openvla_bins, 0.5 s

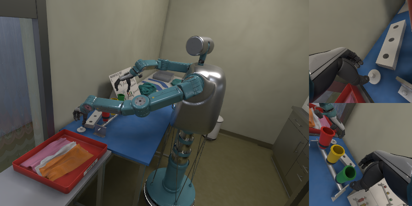R -233 -97 1309, -20 89 42, -97 -12 -19, 60, tips 15 9 125, 21 85 126, 4 84 126. L -464 113 1125, -25 85 47, 76 47 -45, 41, tips 15 -19 124, 21 -75 125, 4 -75 125. Base. Camera 724, 17 -89 -41

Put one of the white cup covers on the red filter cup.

145 114 164 124 138 133 111 128 132 128 128 124 128 128 125 128 128 132 131 128 128 128 108 128 128 128 128 128 128 128 128 128 128 128 128
